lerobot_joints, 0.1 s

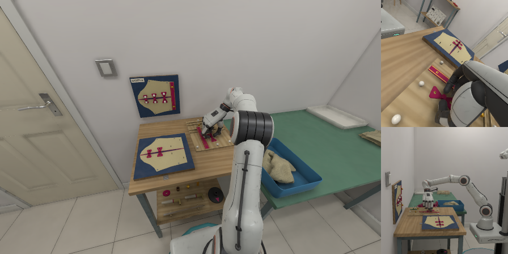R joints 25 33 71 -9 118 -164, 598 -142 9, 0 0 -100, -10 99 0, 9, tips 25 45 155, 25 88 157, 9 62 105, -14 57 94, -30 56 84. Torso joints 271. Base. Head -14 37. Camera 27 135 553, 78 -19 -60, -24 -97 0
{"j1.pos": 25.4, "j2.pos": 33.3, "j3.pos": 71.2, "j4.pos": -8.9, "j5.pos": 118.1, "j6.pos": -163.5, "grip.pos": 6, "thumb_x.pos": 24.6, "thumb_y.pos": 45.1, "thumb_z.pos": 154.8, "index_x.pos": 25.2, "index_y.pos": 88.4, "index_z.pos": 156.9, "middle_x.pos": 9.1, "middle_y.pos": 62.1, "middle_z.pos": 104.8, "ring_x.pos": -13.9, "ring_y.pos": 56.8, "ring_z.pos": 93.8, "little_x.pos": -29.9, "little_y.pos": 55.6, "little_z.pos": 84.3, "t1.pos": 271.2, "forward.pos": 0.0, "left.pos": 0.0, "turn_left.pos": 0.0, "pan.pos": -13.6, "tilt.pos": 36.6}

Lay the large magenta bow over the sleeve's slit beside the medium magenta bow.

{"j1.pos": 25.4, "j2.pos": 33.3, "j3.pos": 71.2, "j4.pos": -8.8, "j5.pos": 118.1, "j6.pos": -163.6, "grip.pos": 5, "thumb_x.pos": 24.7, "thumb_y.pos": 47.6, "thumb_z.pos": 154.8, "index_x.pos": 25.2, "index_y.pos": 85.7, "index_z.pos": 156.9, "middle_x.pos": 9.1, "middle_y.pos": 62.2, "middle_z.pos": 105.1, "ring_x.pos": -14.0, "ring_y.pos": 56.8, "ring_z.pos": 93.7, "little_x.pos": -29.9, "little_y.pos": 55.6, "little_z.pos": 83.8, "t1.pos": 271.2, "forward.pos": 0.0, "left.pos": 0.1, "turn_left.pos": 0.0, "pan.pos": -13.6, "tilt.pos": 36.6}
